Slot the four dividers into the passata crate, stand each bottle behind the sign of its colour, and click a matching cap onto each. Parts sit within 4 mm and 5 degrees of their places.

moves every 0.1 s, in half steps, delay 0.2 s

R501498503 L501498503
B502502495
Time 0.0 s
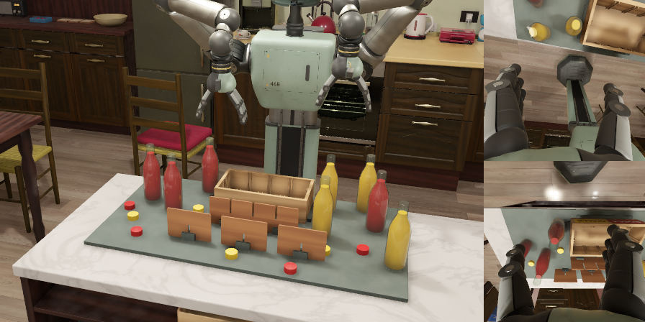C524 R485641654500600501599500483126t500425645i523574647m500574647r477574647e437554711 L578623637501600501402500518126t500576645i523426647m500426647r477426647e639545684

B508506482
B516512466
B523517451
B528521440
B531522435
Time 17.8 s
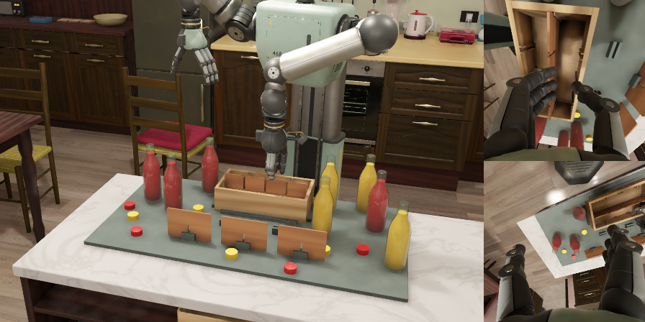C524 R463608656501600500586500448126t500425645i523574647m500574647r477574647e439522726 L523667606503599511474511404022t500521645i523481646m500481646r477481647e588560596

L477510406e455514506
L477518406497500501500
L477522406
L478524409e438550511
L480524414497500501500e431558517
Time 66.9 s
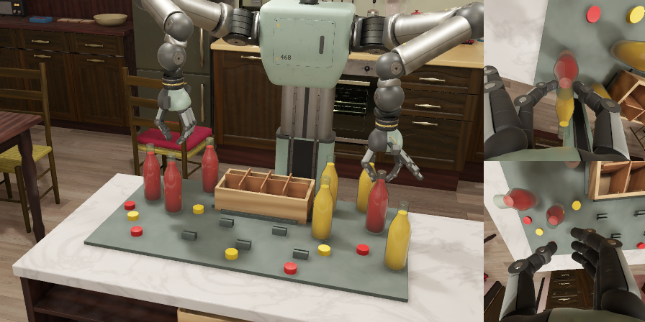C524 R454640606501600501596499473022t500479644i523519646m500519646r477519646e429548673 L599660587503600500400503502020t500521645i523402633m500483646r477401632e658556616

Li500507505r500506505
L501496503r500507505
Li500505503
Li500505503
L501494503i500505503r500502501
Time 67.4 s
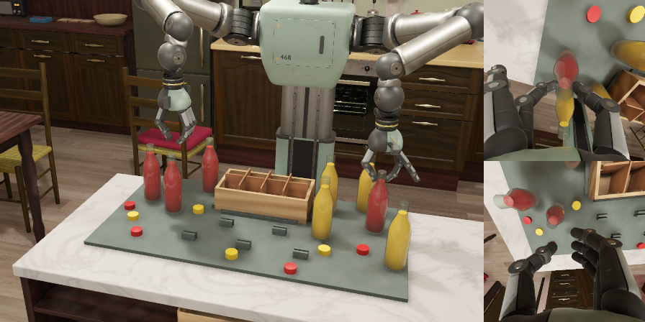C524 R454640606501600501596499473022t500479644i523519646m500519646r477519646e429548673 L599660587503600500400503502019t500520644i523411640m500483646r477410639e658556616

Li500505503r500503501
hold
Li500503501r500504502
Lr500506503
L498484504
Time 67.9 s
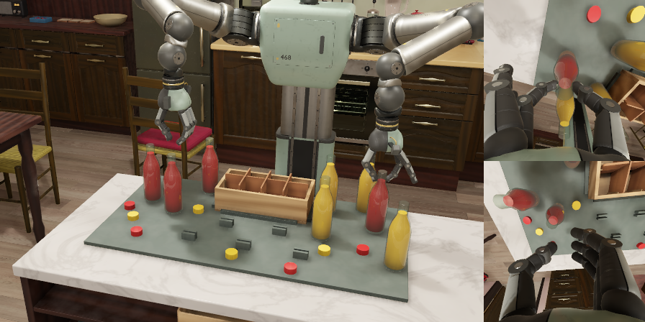C524 R455640605501600501596499473022t500479644i523519646m500519646r477519646e429548673 L600660587503600500400503502019t500520644i523417643m500483646r477415641e658556616

L496466505t500470485i500503501r500505502
L481448507i500504502r500504502
L458430509500504500500
L439422514500508500500
L427426515500512500500
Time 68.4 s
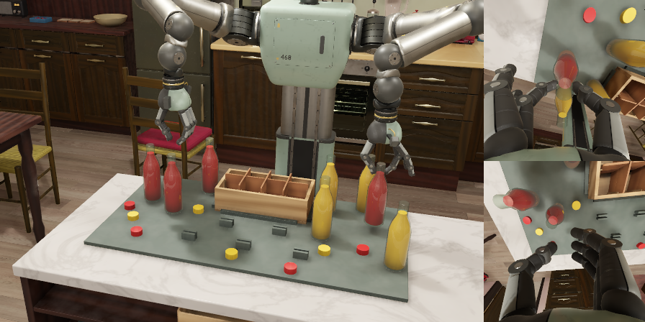C524 R455640606501600501596499473022t500479644i523519646m500519646r477519646e429548673 L594648588503600500400503504019t500520644i523422645m500483646r477422645e656551617

L422436517500516500500e437454489
L419440518500518500500e428444493
L417448521500516500500e424444498
L414454524500516500500e424456498
L411466530499516502500e422472493
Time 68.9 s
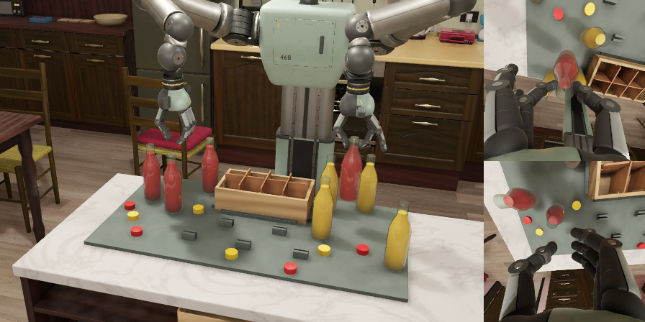C524 R454640605501600501596499473022t500479644i523519646m500519646r477519646e429548673 L572633594504600499402504519019t500520644i523422645m500483646r477422645e639538615

L411482536499514502500e424486489
L414496538500510500500e423496486
L421504538e424502489
L435506532e438504491
L455506526e457506493
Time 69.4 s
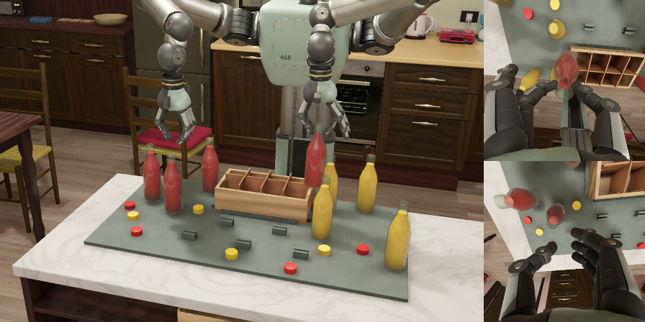C524 R454640606501600501596499473022t500479644i523519646m500519646r477519646e429548673 L548632603504600499404505528019t500520644i523422645m500483646r477422645e618533613

L475502517e471504496
L488500512e484504497
L495498506e491502500
Le496502500
hold
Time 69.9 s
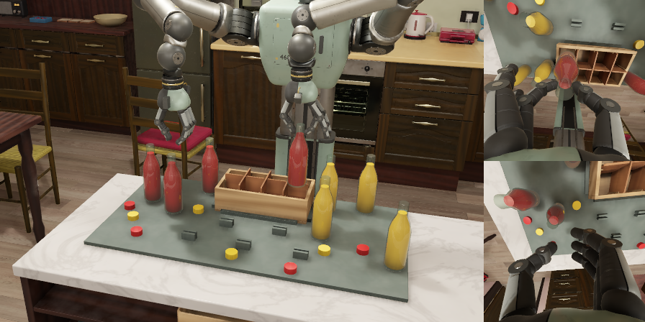C524 R454640606501600501596499473022t500479644i523519646m500519646r477519646e429548673 L542633606504600499404504527019t500520644i523422645m500483646r477422645e610534612

hold
L503496503
L505498504
L507500503
L508502502
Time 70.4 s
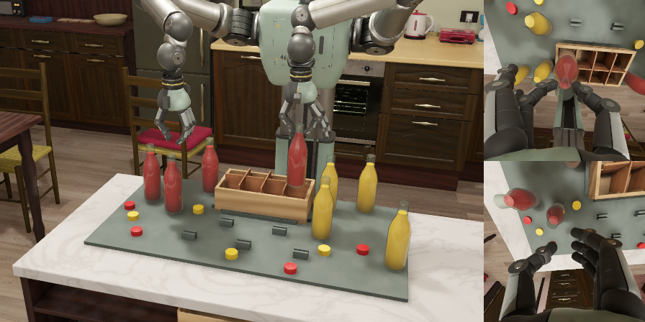C524 R454640606501600501596499473022t500479644i523519646m500519646r477519646e429548673 L542633606504600499404504527019t500520644i523422645m500483646r477422645e610535612

L508504502
L508508502
L505510503
L503518503
L498530508
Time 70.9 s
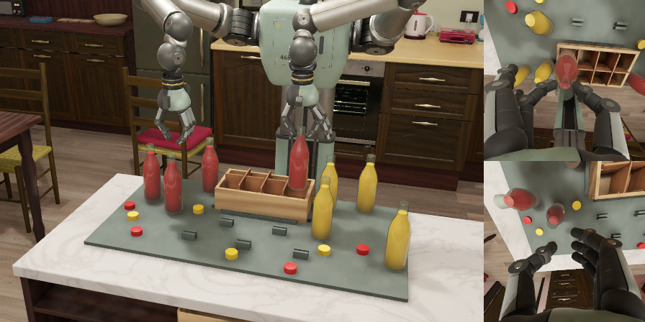C524 R454640606501600501596499473022t500479644i523519646m500519646r477519646e429548673 L544636606504600499404504527019t500520644i523422645m500483646r477422645e611536611

L498544508
L502556505
L505560504e488534483
L505556504e484532486
L505542504e490526489
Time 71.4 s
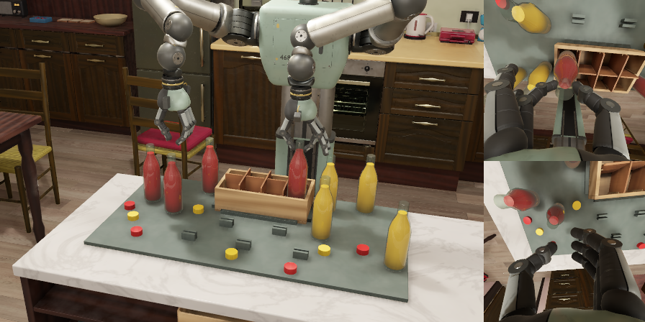C524 R454640606501600501596499473022t500479644i523519646m500519646r477519646e429548673 L543650607504600499404504527019t500520644i523422645m500483646r477422645e608544607

L503528503e493520492
L504516502e493512497
L504510502
L502510501
L498512499
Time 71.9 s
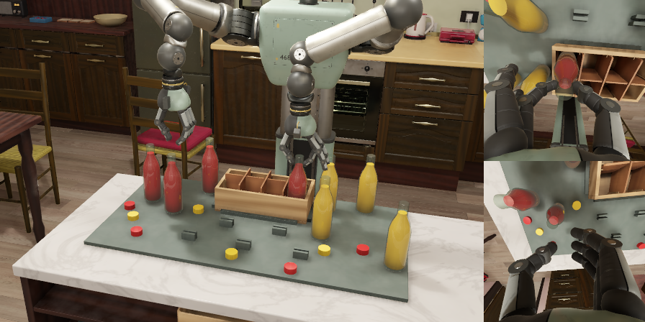C524 R454640606501600501596499473022t500479644i523519646m500519646r477519646e429548673 L543659608504600499404504527019t500520644i523422645m500483646r477422645e606549606

L500514500
L502514501
hold
hold
Rt500497502i500505502m500503501r500505502
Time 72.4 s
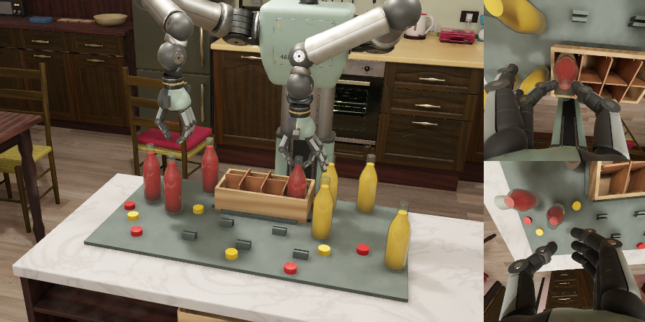C524 R454640606501600500596499473022t500479644i523519646m500519646r477519646e429548672 L543659607504600499404504527019t500520644i523422645m500483646r477422645e605549605

Rt500484505i500519504m500516504r500519504
Rt500465505i500547502m500536504r500547502
Rt500455501i500566490m500547500r500566490
Rt500459497i500558484m500540496r500558484
Rt500474495
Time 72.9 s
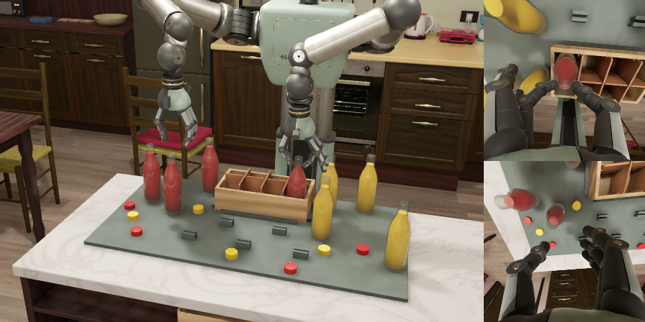C524 R454640606501600500596499473095t500445650i523573647m500558651r477573647e429548672 L543659607504600499404504527019t500520644i523422645m500483646r477422645e605549605

Rt500485495i500515490r500515490
Ri500509493r500509493
Ri500508493r500508493
R499500502500498500500t500501499m500497500 L504516502t500484494m500525489
R497502507t500506500m500493500 L504518502t500499500m500501500
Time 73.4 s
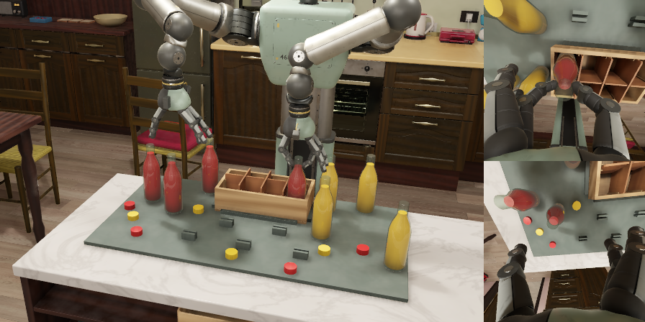C524 R454640606501600500596499473126t500426645i523600631m500573647r477600631e429548672 L543659607504600499404504527019t500520644i523422645m500483646r477422645e605549605

R491504514500496500500t500509500m500490500 Lt500501500m500500501
R488508516500490500500t500511500m500490500 Lm500501500
R486508520500486500500t500510500m500490500 L504504502t500501500m500501500
R490506522500484500500t500508500m500490500 L503496503t500501500m500501499
R490504522498482499500t500506500m500489500 L503482503t500505500i500498499m500496499r500498499
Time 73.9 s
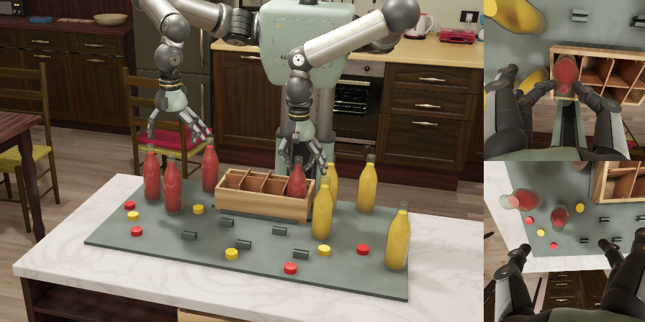C524 R451642609501600501598499480105t500437645i523602629m500560647r477602629e426550676 L542661607504600499404504527024t500522644i523422645m500480647r477422645e605551605

R488504521498482499500t500506499m500489499 L503464503t500511500i500487493m500490499r500487493
R486506520500484500500t500506499m500489499 L505448503t500512501i500484490m500488500r500483490
R486506520500482500500t500507500m500489500 L511438501t500507501i500484490m500492501r500483489
R487506518500482500500t500508500m500489500 L527440490t500502501i500487491m500497501r500487491
R487504518501484498500t500509500m500489500 L550450481i500490493r500491493
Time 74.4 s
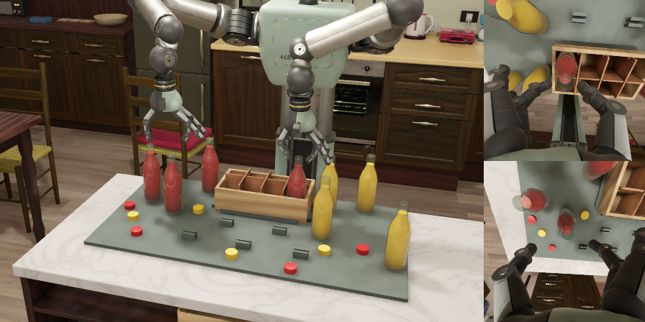C524 R447644614502600500600498496080t500446645i523602629m500544646r477602629e423551682 L543651607504600499404504527045t500532645i523408637m500470646r477408637e608544607

R487504518501484498500t500509500m500490500 L576462473501500503500i500494495r500494495
R487506518500482500500t500509499m500495500 L592472468e589486517
R489506519500482500500t500509500m500496500 L597482466i500499499r500497497e588492519
R487506518500484500500t500509500 L599488466502500501500i500497497e585500521
R485506519500484500500t500510500 L598496468502500501500e584508523
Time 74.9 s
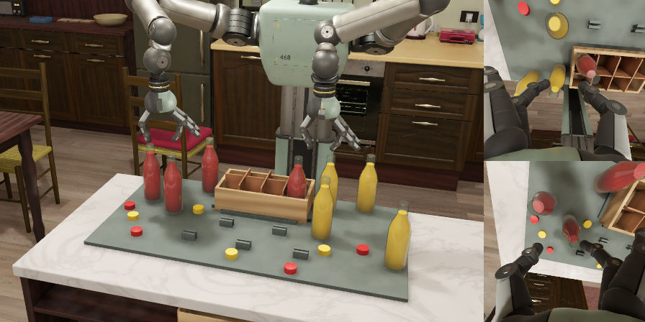C524 R443646619503600501599497513057t500458645i523602629m500532646r477602629e420553686 L563641598502600499404502527045t500532645i523400632m500469647r477400632e630539612

R483506518500482500500t500502500i500500501m500495500r500500501 L601498467r500496496e583512525
R485504517500482500500t500504499i500497503m500490498r500496503 L601500467500500500500e578514527
R485504517500484500500t500502500i500501500m500500501r500500501 L600500469501500503500e572514531
R485506519500484500500m500501500 L601500472
R485506519500482500500t500503500i500501499m500505501r500503497 L601498472
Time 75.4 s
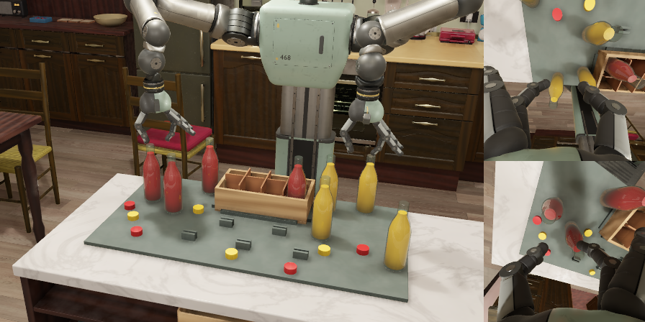C524 R438648623503600501596496529043t500465645i523601630m500525646r477599633e418555691 L590641589500600500404500528045t500532645i523400631m500469647r477400631e653542620

R485506517500482500500r500504497 L601498472500500500500
R485506517501482498500i500502498e498498508 L598498473
R483506518501484498500 L586498476500500500500
R483506518500486500500r500501499 L567498483
R485506519500488500500 L539496492
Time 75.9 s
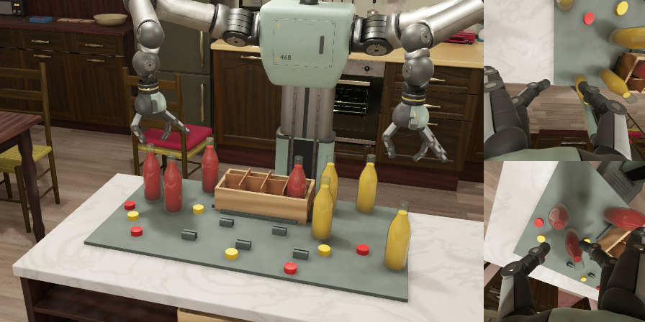C524 R433650628504600502589495545045t500468645i523601631m500530647r477603629e417556696 L618640579499600501404499528045t500532645i523400631m500469647r477400631e669548629

R486504516 L514498498
R488502512500498500500 L502498501
L499498502500500500500
hold
hold
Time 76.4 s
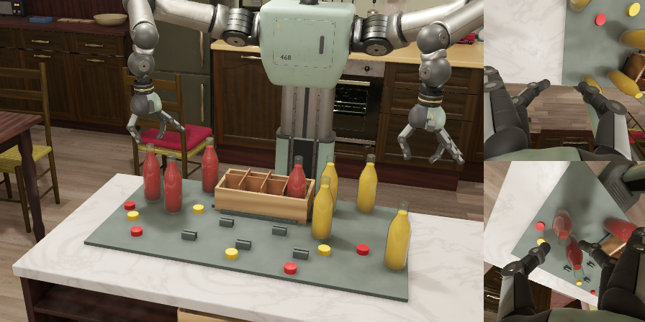C524 R430651631504600502587495549045t500468645i523601631m500530647r477603629e415557699 L621640578499600501404499528045t500532645i523400631m500469647r477400631e671549630

hold
hold
L501500503
hold
hold
L501500503
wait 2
R504512502499500502500t500503500i500502498m500496500
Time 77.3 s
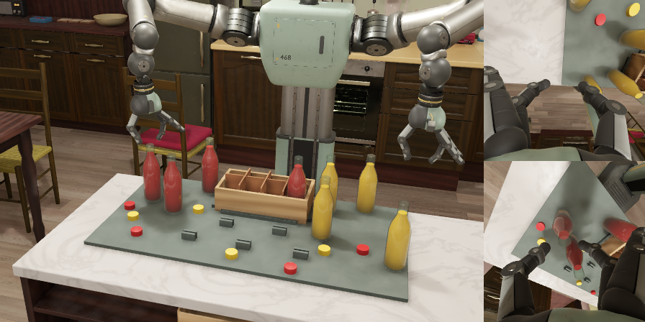C524 R431651631504600502587495549045t500468645i523601631m500530647r477603629e415557699 L621640578499600501404499528045t500532645i523400631m500469647r477400631e671549630

R504526502498500504500t500505500m500495500
R504534502m500495500
R501536503t500505500i500502498m500495500e495526491
R499528502t500505500m500495500
R499518502t500505500m500495500
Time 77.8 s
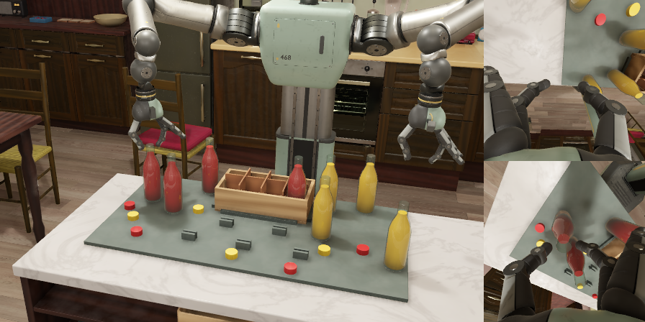C524 R431658631503600502587497549035t500472645i523601631m500525647r477603629e415561697 L621640578499600501404499528045t500532645i523400631m500469647r477400631e671549630

Rt500505500m500495500
Rt500505500m500495500
R501498503t500505500m500499500
Rt500505500
Rt500505498i500502498m500489496r500499501
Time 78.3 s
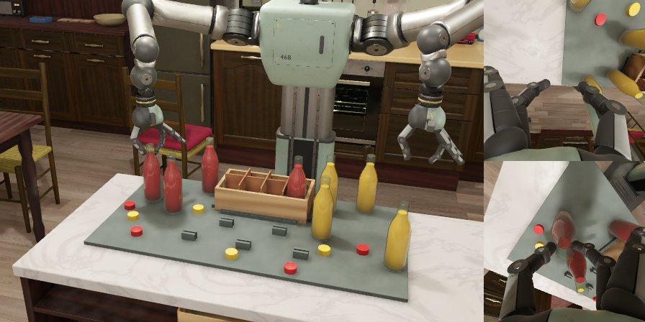C524 R431661631503600502587497549024t500479645i523600631m500520647r477603629e414562697 L621640578499600501404499528045t500532645i523400631m500469647r477400631e671549630

Rt500516493i500499501m500471487r500495504
Rt500527486i500496503m500457474r500494505
Rt500529484i500494505m500455471r500494505
Rt500529484i500493505r500494505
Rt500529485i500494505r500494505
Ri500494504r500493505
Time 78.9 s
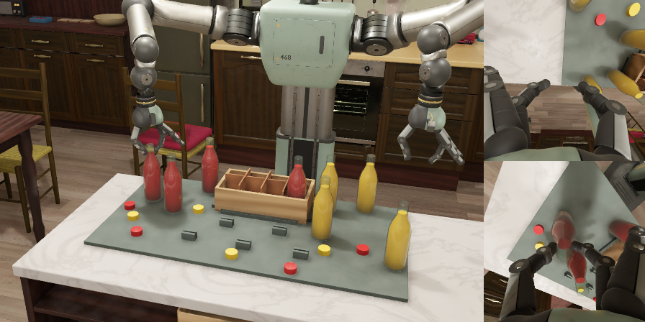C524 R431661631503600502587497549019t500481644i523595636m500518646r477596635e414562697 L621640578499600501404499528045t500532645i523400631m500469647r477400631e671549630

Ri500494504r500494504
R501496503
R503496503i500496503r500496502
Ri500497502r500496502
Ri500499501r500496502
R501496503i500502499r500495502
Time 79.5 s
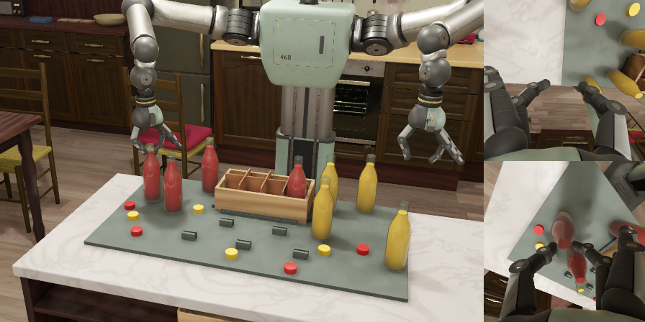C524 R431661631503600502587497549019t500481644i523587641m500518646r477587641e414562697 L621640578499600501404499528045t500532645i523400631m500469647r477400631e671549630

hold
R501484503r500495502
R503462503
R508432502 L501498503
R517400501
R529386498e512458499
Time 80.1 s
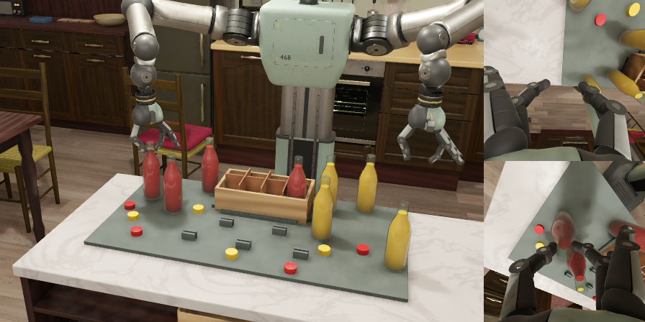C524 R431656631503600502587497549019t500481644i523588641m500518646r477579644e414561699 L621640578499600501404499528045t500532645i523400631m500469647r477400631e671549630

R541390497e519442491
R555398495500500500500e526430486
R567406493e534422483
R577416491e542418480
R585426493e547426475
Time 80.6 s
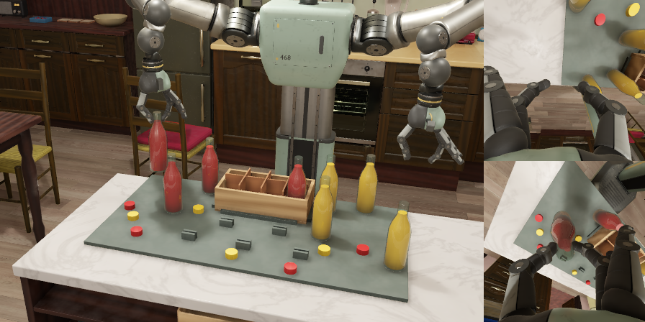C524 R441629629503600501587497549019t500481644i523588641m500518646r477579644e420545698 L621640578499600501404499528045t500532645i523400631m500469647r477400631e671549630

R591430494e543438474 Le493492497
R593432494e544446472
R592436496e552438478
R593438499e555442481
R597438500e551452480
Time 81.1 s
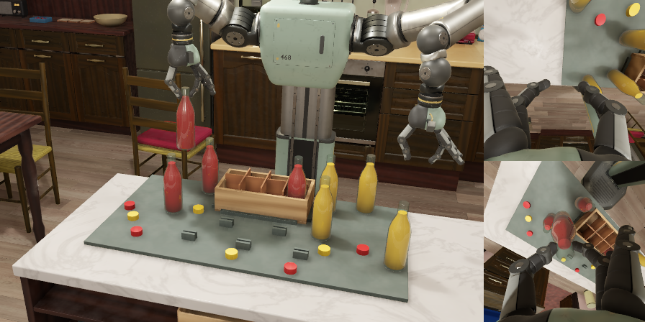C524 R465611627502600502587497549019t500481644i523588641m500518646r477579644e432527692 L621640578499600501404499528045t500532645i523400631m500469647r477400631e671548630

R598440501e550460477
R596446502e549464474
R598456503e548468472
R599476504e547478464
R602502503e546490453
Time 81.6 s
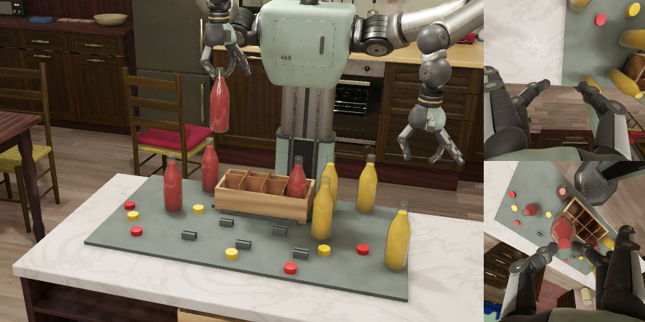C524 R491596626502600502587497550019t500481644i523588641m500518646r477579644e446516686 L621640578499600501404499528045t500532645i523400631m500469647r477400631e671548630

R601526500e546498442
R597542496e547506436
R590554495e547514431
R583560496e545528426
R579566497e548534425
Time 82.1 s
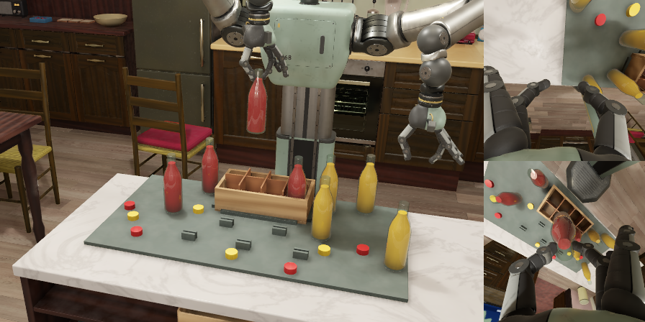C524 R519602626502600502587497550019t500481644i523588641m500518646r477579644e460516670 L621640578499600501404499528045t500532645i523400631m500469647r477400631e671548630

R574570497498500499500e554534430
R572570498e561534435
R570572497e563538441
R559562496e555534453
R540546499e540526466
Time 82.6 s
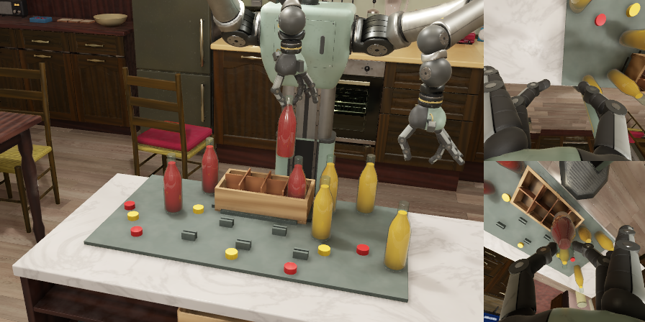C524 R540622624502600502587497549019t500481644i523588641m500518646r477579644e475525651 L621640578499600501404499528045t500532645i523400631m500469647r477400631e671548631

R524528500e525518479
R510514502e517512488
R503504503e509506495
R501498503e505502498
Re503500499
